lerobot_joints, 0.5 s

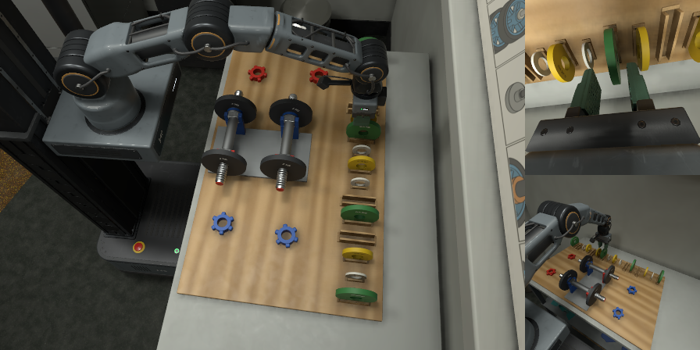R joints -4 65 49 0 64 6, 687 46 131, 4 0 -100, 3 100 0, 36. Torso joints 541. Base. Camera 575 -585 1006, -12 45 -89, 99 12 -7
{"j1.pos": -4.2, "j2.pos": 65.3, "j3.pos": 48.8, "j4.pos": -0.2, "j5.pos": 63.7, "j6.pos": 6.1, "grip.pos": 38, "t1.pos": 541.2, "forward.pos": 0.0, "left.pos": 0.0, "turn_left.pos": 0.0}

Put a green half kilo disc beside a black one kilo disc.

{"j1.pos": -4.1, "j2.pos": 72.8, "j3.pos": 42.5, "j4.pos": -0.6, "j5.pos": 61.1, "j6.pos": 6.1, "grip.pos": 38, "t1.pos": 541.3, "forward.pos": 0.0, "left.pos": 0.0, "turn_left.pos": 0.0}
